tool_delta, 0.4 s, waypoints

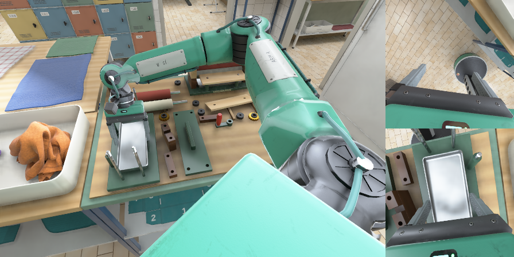R -200 483 400, 6 94 -33, -98 -1 -20, 91. L -596 234 -112, 0 100 0, 72 0 69, 110. Base. Head -44 47. Camera 534, 0 73 68, 100 0 0

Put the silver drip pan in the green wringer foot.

R499500504500500501490 L500500500500500500500 B500500500
